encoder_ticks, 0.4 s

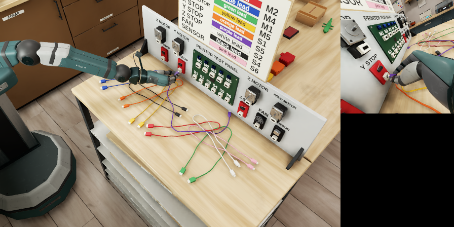R joints -53 78 40 -12 77, 567 739 51, -3 93 -36, 100 4 1, 1, tips 15 35 125, 16 56 126, 7 45 63. Torso joints 610. Base. Camera 1295 89 1009, -47 40 -78, 66 75 -1
1443,2937,2504,1915,2921,1,15,35,125,16,56,126,7,45,63,610,0,0,2048

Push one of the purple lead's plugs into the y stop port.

1439,2944,2480,1948,2936,0,18,50,120,19,41,120,7,45,63,610,0,0,2048
